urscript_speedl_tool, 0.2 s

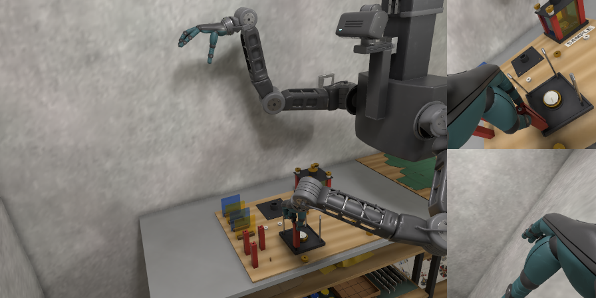R -113 121 1190, -58 81 -13, -78 -59 -19, 96, tips 15 -12 123, 21 106 124, 4 106 125, -13 107 122. L 183 702 907, 0 100 1, 28 1 -96, 5, tips 15 -33 124, 16 -60 125, 7 -45 62, -10 -43 55. Base. Camera 830, -4 39 92, 99 10 0

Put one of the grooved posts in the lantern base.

speedl(in_tool([0.000, 0.000, 0.000, 0.00, 0.00, 0.00]), a=5) # right
rq_move(0) # right
set_thumb([0.000, 0.000, 0.000]) # right
set_index([0.000, 0.000, 0.000]) # right
set_middle([0.000, 0.000, 0.000]) # right
set_ring([0.000, 0.000, 0.000]) # right
speedl(in_tool([0.000, 0.001, 0.053, 0.00, 0.00, 0.00]), a=5) # left
rq_move(255) # left
set_thumb([0.000, 0.000, 0.000]) # left
set_index([0.000, 0.000, 0.000]) # left
set_middle([0.000, 0.000, 0.000]) # left
set_ring([0.000, 0.000, 0.000]) # left
set_base([0.000, 0.000, 0.00])
